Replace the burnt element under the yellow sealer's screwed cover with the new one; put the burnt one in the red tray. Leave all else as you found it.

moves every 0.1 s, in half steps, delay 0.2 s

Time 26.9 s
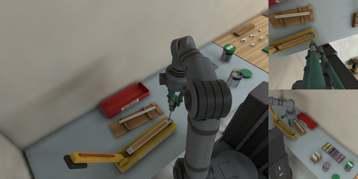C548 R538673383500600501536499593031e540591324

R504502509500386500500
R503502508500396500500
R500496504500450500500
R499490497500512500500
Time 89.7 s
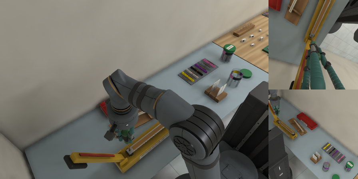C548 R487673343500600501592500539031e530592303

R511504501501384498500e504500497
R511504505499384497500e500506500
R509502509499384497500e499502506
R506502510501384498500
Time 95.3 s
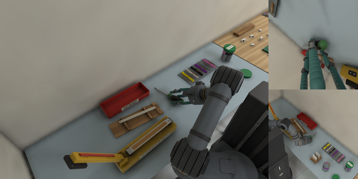C548 R552722432443567548552574457052e576623369

R490440468505486485500
R472446445509470469500
R458454429512458459500
R449462420513450453500
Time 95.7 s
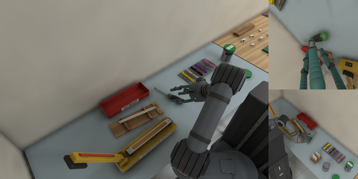C548 R551712427445570546560571463058e573616364

R447466415511446452500
R446468412508442453500
R443474413506440454500
R443480413505438455500
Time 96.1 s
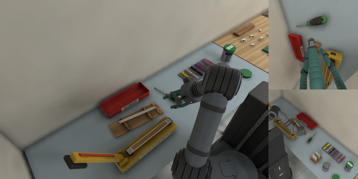C548 R541703410457583536588547497058e559602347

R443486410501434458500
R443490410499432459500
R444496411495430462500
R443500410493430465500
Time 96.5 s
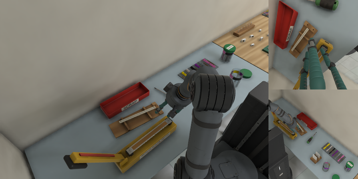C548 R529699390473594522590516542058e546593330

R443504410490430468500
R444508411486432470500
R453510425488440476500
R466508444488454483500
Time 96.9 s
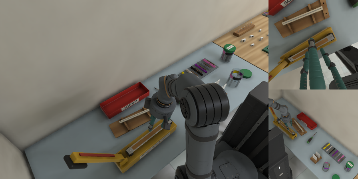C548 R517699371490599508559499581058e538591320

R480504469493474492500
R493502492
hold
hold
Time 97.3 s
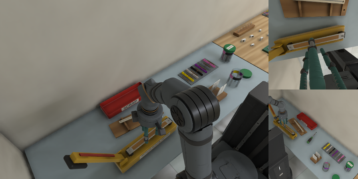C548 R510701361501600501533499594058e532592318

hold
R497524501500502500500
R497544501498504499500
R497544501
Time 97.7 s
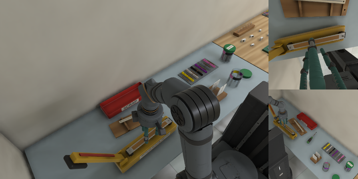C548 R510701361500600501534499594058e532592318

R499530502
R500516500
R501506498
hold
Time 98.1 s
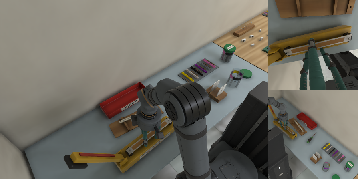C548 R510710361501600499535500594058e529595324

hold
hold
R499500502500500500479
hold
R500500500
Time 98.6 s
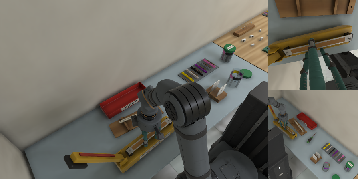C548 R510710361500600500535500594058e529595324

hold
hold
hold
R500496500
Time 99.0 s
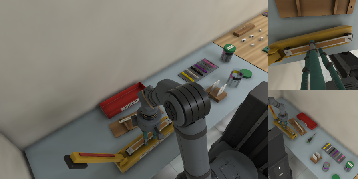C548 R510710361500600500535500594042e529595324

R500490500
R500484500
R500478500
R500480500
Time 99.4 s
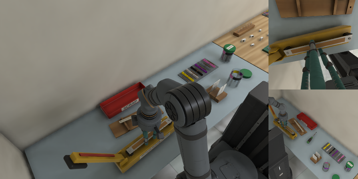C548 R510708361500600500535500594041e530594323

R500490500
R500498500
hold
hold
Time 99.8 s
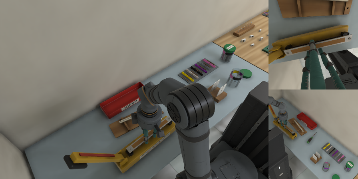C548 R510705361500600500535500594041e530593321

R480486503500502500500
R458470508501504498500
R436462510502506496500
R422460512503508499500
R418472512503508499500
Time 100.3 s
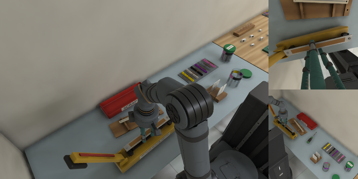C548 R506702362501600500537500593041e529593321

R417490514503506499500
R416516515501506498500
R417534514503508499500
R421548514503508499500
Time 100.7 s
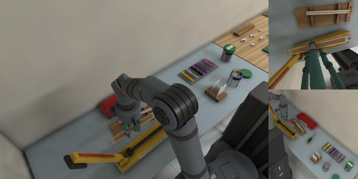C548 R488696364504600501542497591041e520596324

R424558513502506501500
R427562512502506501500
R428560513504506500500
R438550511504504500500
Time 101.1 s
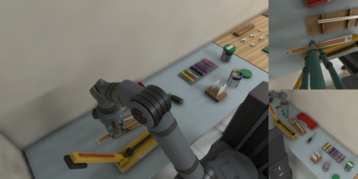C548 R471706367507600502547495588041e506606331

R453538508502504501500
R475520505501502503500
hold
hold
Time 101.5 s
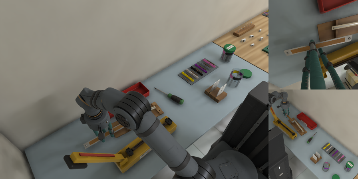C548 R458717369508600503550493586041e495617336

hold
hold
hold
hold
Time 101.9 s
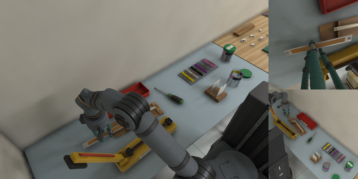C548 R457718369507600504550493586041e495617336

R502500501
hold
hold
hold
R500520500
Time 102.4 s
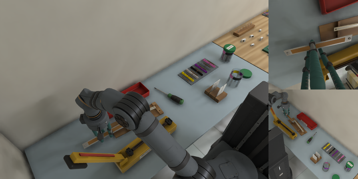C548 R457718369507600503550493586041e495617336

R500540500
R502540501500498500500
R502524501
R502510501
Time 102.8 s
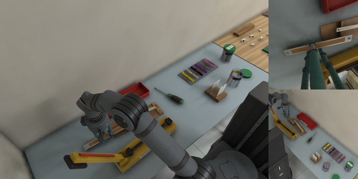C548 R457723369507600503550493586041e494620337

hold
hold
hold
hold
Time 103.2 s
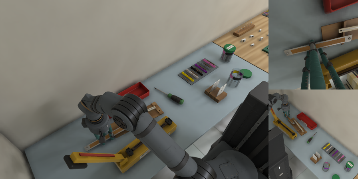C548 R457725369507600504550493587041e493621337

hold
hold
R500500500500500500513
hold
hold
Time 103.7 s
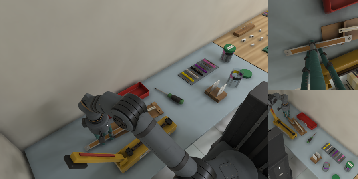C548 R457725369507600504550493587041e493621337

hold
R500498500
R500494500
R498488499
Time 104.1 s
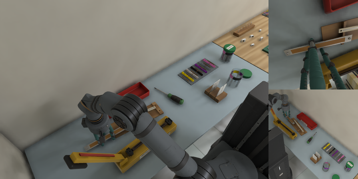C548 R457725369507600504550493587054e493621337

R498482499
R513476497
R536472496499498502500
R562464493499494502492
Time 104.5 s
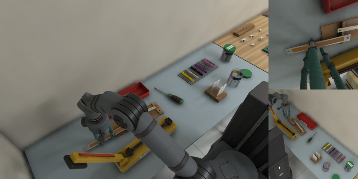C548 R457723369507600504550493587054e493620337

R582454493499494502500
R594448492497494501500
R598446489496492503500
R598450489496492503500
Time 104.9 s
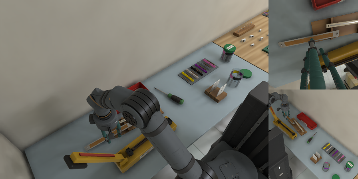C548 R469715368505600504547495588048e503610333

R601452491497492501500
R601466491496492500500
R604488490496492500500
R595506490497492501500
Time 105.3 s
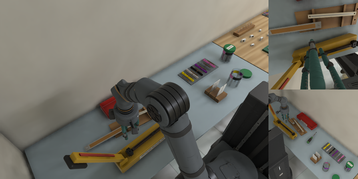C548 R490704366501600502542497591046e520598326

R578516493498494499500
R552516495497496496500
R523508498
hold
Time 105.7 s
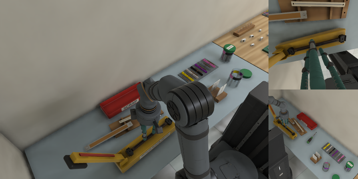C548 R510704365499600501537500593046e531593323

R500500500500500500500
hold
hold
hold
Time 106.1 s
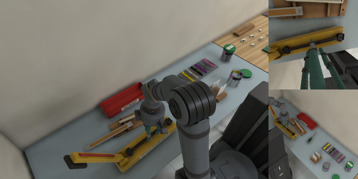C548 R513705364500600500536500593046e532593323

R500514500500500500497
R500528500500498500500
R499530502
R499522502
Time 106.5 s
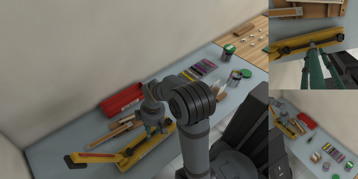C548 R513706364500600500536500593045e531593324

R500510500
R501504498
hold
hold
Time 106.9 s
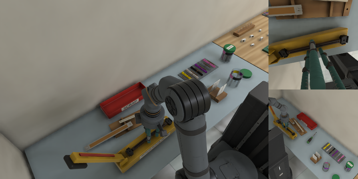C548 R513711365500600500535500594043e530595327

hold
R500500500501500498476
hold
hold
hold
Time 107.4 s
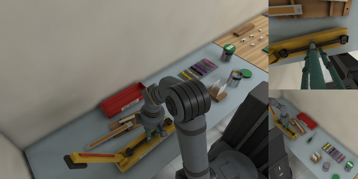C548 R513711365500600500535500594043e530595327

hold
hold
hold
R502498501500500500495
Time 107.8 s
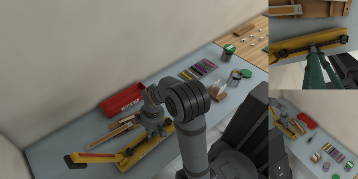C548 R513711365501600500535499594023e530595326

R500496500
R500492500
R500488500
R500484500
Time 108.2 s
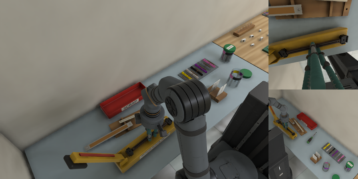C548 R513710365501600500535500594023e530595326

R500484500
hold
hold
hold
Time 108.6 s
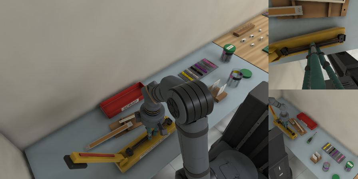C548 R513707365501600500535499594023e531594324

hold
R487500525
R476502551500502500500
R466504575
R459506589499502502500
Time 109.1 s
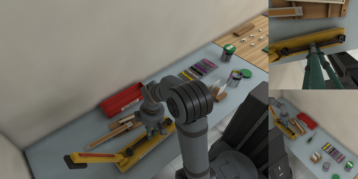C548 R512707366501600501535499594023e530594326

R455506594
R455508594501504503500
R456510594
R456512594
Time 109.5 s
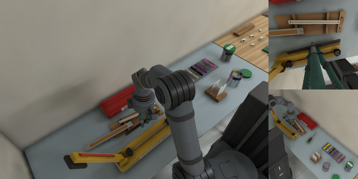C548 R504708384501600499537501593023e524600342

R456512594504502502500
R455512596504504502500
R455512594
R456512590501502503500
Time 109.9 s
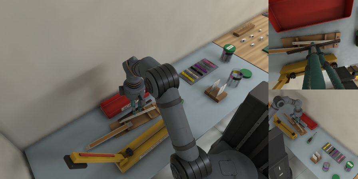C548 R494711405501600499538500592023e517610359

R462508579501502503500
R471506562
R485504535
hold
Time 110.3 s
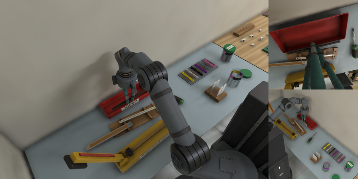C548 R485713423501600499541501591023e512622375

hold
hold
hold
R496528500
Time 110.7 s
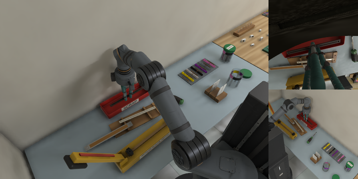C548 R483714428500600500540500591023e512625379

R494556499
R494558499
R497538501
R502518501
